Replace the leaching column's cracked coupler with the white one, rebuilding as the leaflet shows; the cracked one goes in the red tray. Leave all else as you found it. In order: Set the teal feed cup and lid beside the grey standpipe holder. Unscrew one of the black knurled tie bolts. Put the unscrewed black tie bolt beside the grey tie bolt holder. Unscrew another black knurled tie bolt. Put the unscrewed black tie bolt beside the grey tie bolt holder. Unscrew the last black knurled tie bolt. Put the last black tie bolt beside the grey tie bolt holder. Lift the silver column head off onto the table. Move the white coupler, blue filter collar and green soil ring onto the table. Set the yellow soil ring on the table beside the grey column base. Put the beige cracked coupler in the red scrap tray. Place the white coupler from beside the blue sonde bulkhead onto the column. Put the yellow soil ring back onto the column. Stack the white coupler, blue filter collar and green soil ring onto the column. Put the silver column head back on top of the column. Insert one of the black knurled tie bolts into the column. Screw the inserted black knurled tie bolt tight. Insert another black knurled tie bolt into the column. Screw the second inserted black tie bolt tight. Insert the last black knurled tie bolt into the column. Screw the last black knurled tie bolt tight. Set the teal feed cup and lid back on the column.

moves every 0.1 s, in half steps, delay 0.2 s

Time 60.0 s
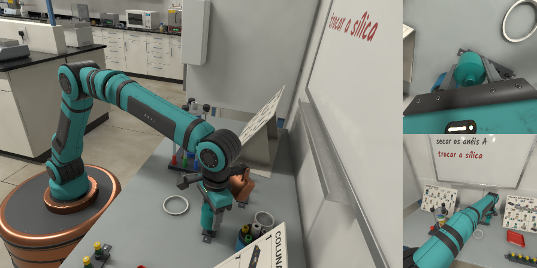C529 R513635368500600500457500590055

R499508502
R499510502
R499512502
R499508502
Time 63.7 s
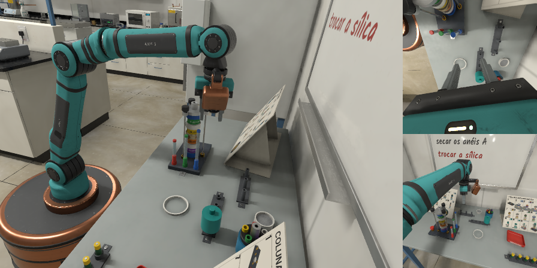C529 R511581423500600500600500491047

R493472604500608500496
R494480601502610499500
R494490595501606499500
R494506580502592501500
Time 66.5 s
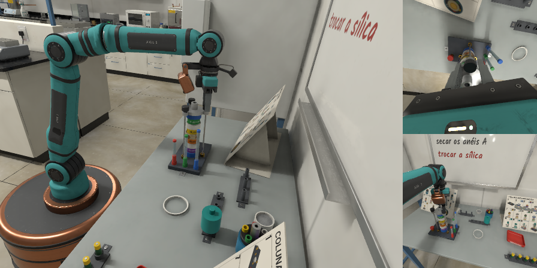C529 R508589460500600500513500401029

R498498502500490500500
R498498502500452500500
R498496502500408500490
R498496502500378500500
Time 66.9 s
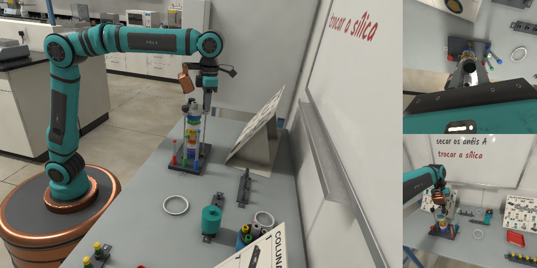C529 R508589459500600500516500401026

R497498501500370500500
R499498502500370500500
R497496503500370500500
R497496502500368500500
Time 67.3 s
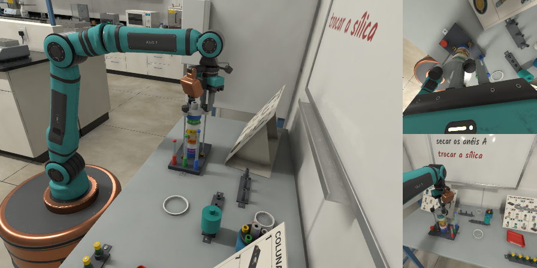C529 R509589459500600500577500436026

R497496503500368500500
R496496503500370500500
R496498502500370500500
R495496503500370500500
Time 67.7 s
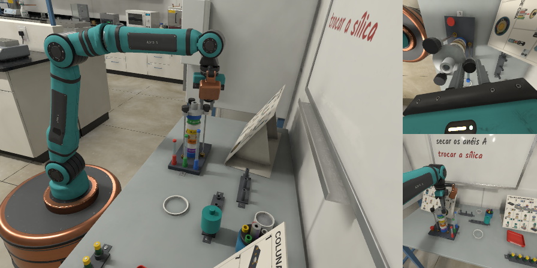C529 R509589459500600500599500511026

R497496503500370500500
R496496502500370500500
R496496501500370500500
R495496503499368498500
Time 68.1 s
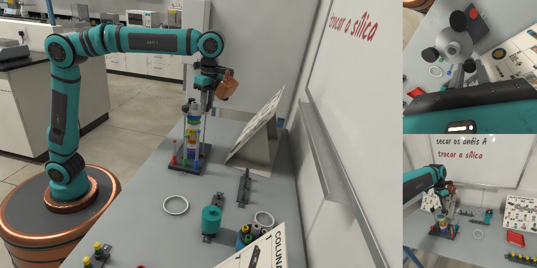C529 R509589459500600500561500579026

R494496502499368498500
R494496501500370500500
R494496502500370500500
R496498501500370500500
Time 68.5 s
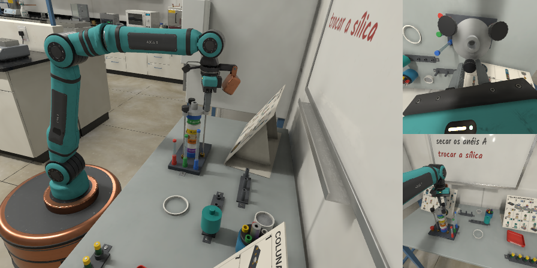C529 R509589459501600500484500599026

R496498500500370500500
R494498501500370500500
R496498501500370500500
R496496500500370500500
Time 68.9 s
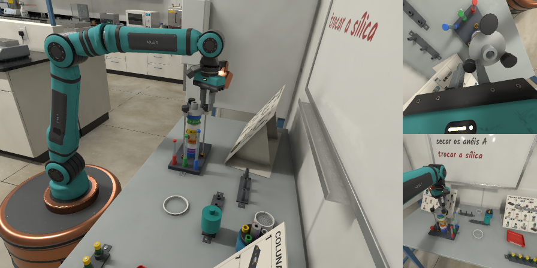C529 R509589460500600500418500557026

R496496499500370500500
R496498500500370500500
R496498500500370500500
R496498499500370500500
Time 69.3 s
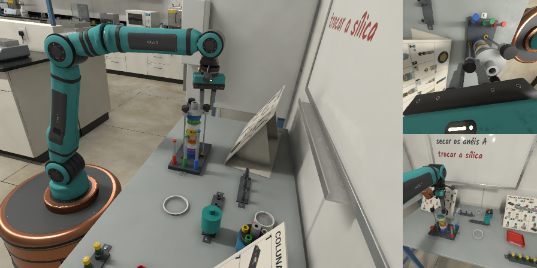C529 R509589460500600500402500480026

R497498501498380499500
R497498500498420499500
R497498500500462500500
R498498501500490500500
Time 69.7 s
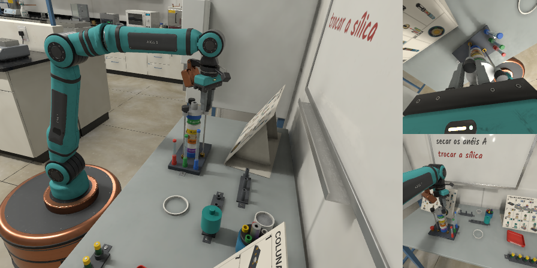C529 R509589460500600500444500417026

hold
hold
R498498501500502500510
R498498501500510500500
R497498499500546500500
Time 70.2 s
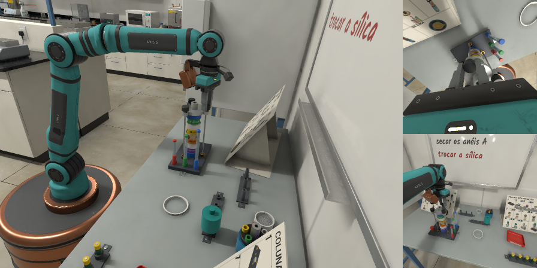C529 R509589460500600500451500413026

R497496499500588500500
R497496499500618500500
R499496501500628500500
R497498500500630500500
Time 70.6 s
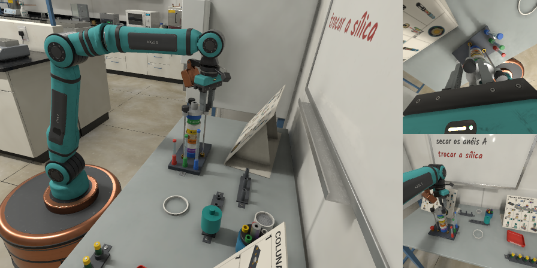C529 R508589459500600500432500427036

R497498501500630500500
R498498500500628498500
R498498500500628498500
R498498500500628498500
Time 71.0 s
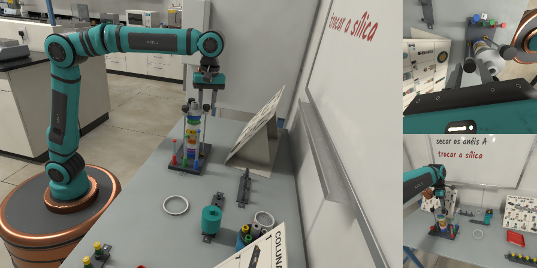C529 R509589459499600500400499499036

R498498501500630500500
R498498501500630500500
R497498500500630500500
R497496501500628500500
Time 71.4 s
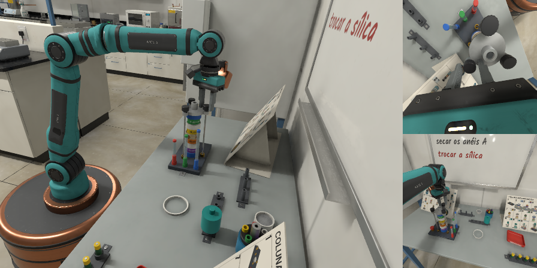C529 R509589459500600500430500571036

R497496501500628500500
R498496502500628500500
R498498500500628500500
R498498500500628500500
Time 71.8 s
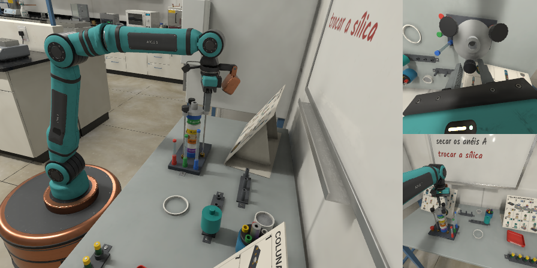C529 R509589459500600500502500600036

R498498501498630501500
R498498501498630501500
R497498500500630500500
R497498501500628500500
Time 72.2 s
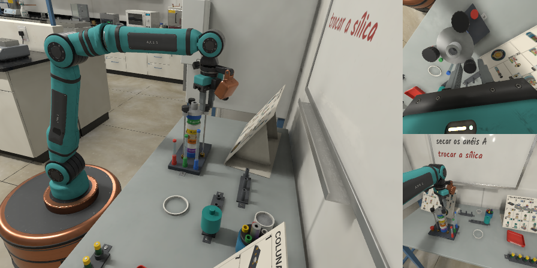C529 R509589459500600501574500568036

R497496501500628500500
R498496500500628500500
R498498500500628500500
R498498501500628500500
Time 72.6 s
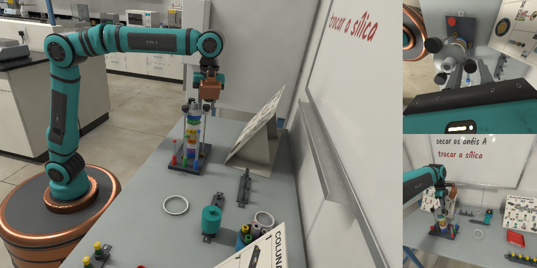C529 R508589460500600501600500494036

R498498501500630500500
R498498501500630500500
R497498500502622501500
R498498499502584501500
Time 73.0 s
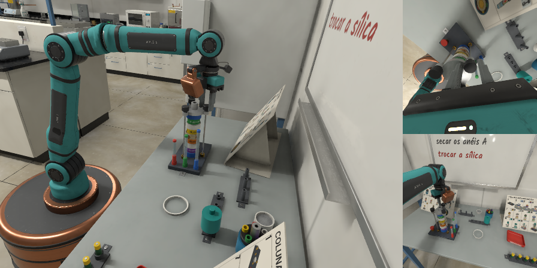C529 R508589460501600500565500424036

hold
R498496500500510500500
R498496502
hold
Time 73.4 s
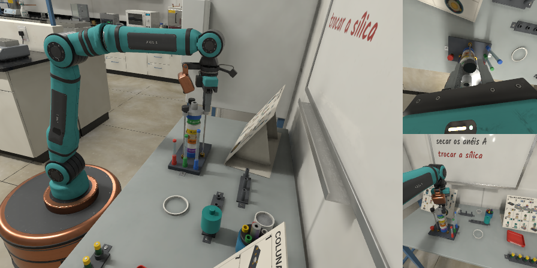C529 R509589459500600500513500401036

R498498502500500500482
hold
R498498502500490500500
R498498502500452500500
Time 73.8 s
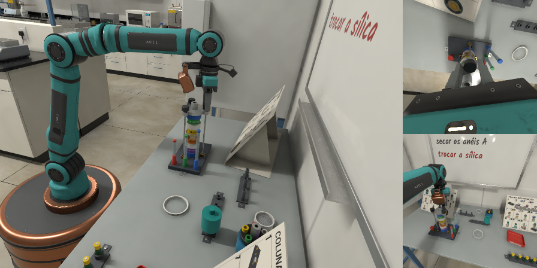C529 R509589459500600500512500401028

R498498502500410500500
R498498502500382500500
R497498501500372500500
R497498501500370500500
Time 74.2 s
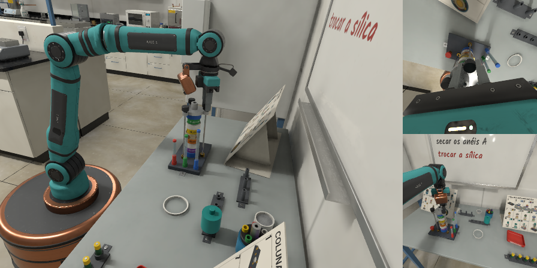C529 R509589459500600500536500407027

R497498503499370499500
R497498502499370498500
R497498503500370500500
R496498503500370500500
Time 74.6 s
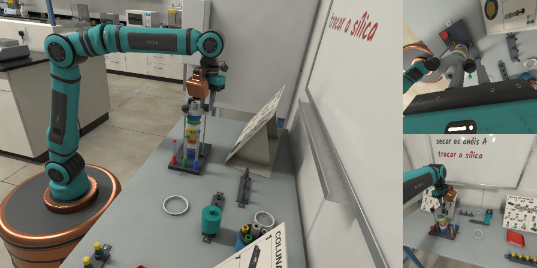C529 R509589459500600500592500461027

R496498502500370500500
R495498503500368500500
R497498503500368500500
R496498502500370500500
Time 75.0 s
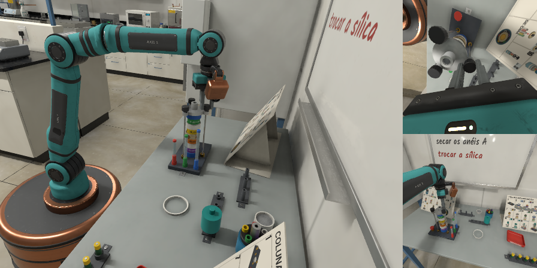C529 R509589459500600500592500539027

R496498501500370500500
R497498502500370500500
R494498502500370500500
R494498501500370500500
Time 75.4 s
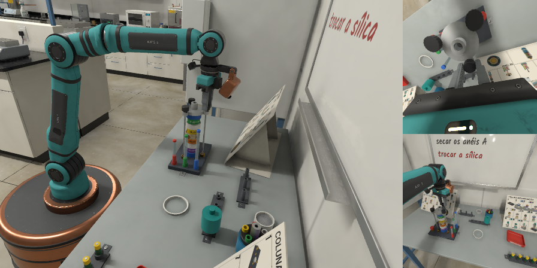C529 R509589459500600500536500593027

R496498502500370500500
R496498501500368500500
R496498500500368500500
R494498501500370500500
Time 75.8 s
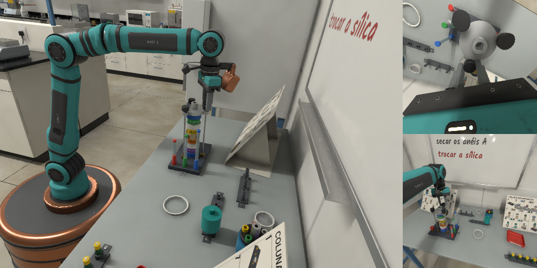C529 R509589459500600500457500590027

R496498501500370500500
R496498500500370500500
R496498499500370500500
R496498500500370500500
